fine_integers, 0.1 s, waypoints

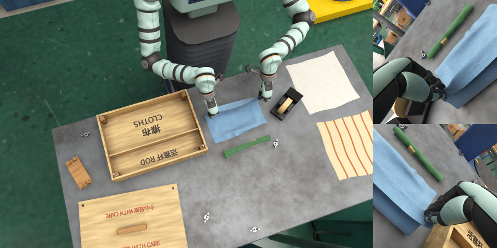R 475 -115 943, -11 0 -99, 99 5 -11, 0, tips 12 35 105, 18 40 105, 3 42 105. L 474 120 942, -12 0 -99, -99 5 12, 0, tips 13 -32 106, 19 -44 106, 3 -43 106. Base. Camera 849 -361 2091, -29 10 -95, 31 95 1
47492,-11491,94256,-21107,-22107,1226,0,1195,3491,10518,1803,4030,10490,259,4213,10549,47445,11965,94236,21025,-22170,-1259,0,1250,-3240,10568,1936,-4353,10595,305,-4257,10625,0,0,0

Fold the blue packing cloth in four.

51801,-11404,92385,-20360,-20985,3008,77,1352,4716,10101,1705,3448,10250,331,3788,10339,51788,12009,92422,20382,-20992,-2954,0,1417,-4723,10093,1706,-3431,10250,394,-3641,10371,-8,-2,-4
